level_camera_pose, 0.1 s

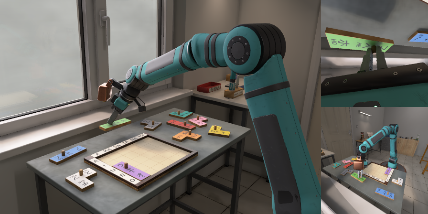R -201 456 1200, -53 84 10, -19 0 -98, 11. Camera 534, 0 31 95, 100 -1 0
R450614550447584510481500402011

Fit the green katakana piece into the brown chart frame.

R457610546450584519465500407000
